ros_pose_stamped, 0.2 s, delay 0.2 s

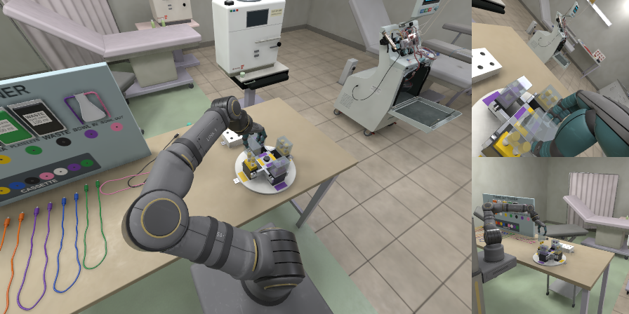R 406 -152 194, 0 0 -100, 3 -100 0, 31, tips 13 18 104, 17 61 105, 4 62 105. Base. Camera 9 123 673, 58 -30 -75, -46 -89 0
pose: {position: {x: 0.4062, y: -0.1524, z: 0.1941}, orientation: {x: -1.000, y: -0.013, z: -0.002, w: 0.000}}
gripper: {position: 0.0311}
thumb: {thumb_x: 0.0126, thumb_y: 0.0175, thumb_z: 0.1044}
index: {index_x: 0.0172, index_y: 0.0609, index_z: 0.1054}
middle: {middle_x: 0.0038, middle_y: 0.0615, middle_z: 0.1050}
base: {forward: 0.0000, left: 0.0000, turn_left: 0.000}

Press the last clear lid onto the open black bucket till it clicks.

pose: {position: {x: 0.4077, y: -0.1524, z: 0.1711}, orientation: {x: -1.000, y: -0.017, z: -0.001, w: 0.000}}
gripper: {position: 0.0154}
thumb: {thumb_x: 0.0146, thumb_y: 0.0455, thumb_z: 0.0944}
index: {index_x: 0.0172, index_y: 0.0419, index_z: 0.0994}
middle: {middle_x: 0.0038, middle_y: 0.0525, middle_z: 0.1020}
base: {forward: 0.0000, left: 0.0002, turn_left: 0.000}
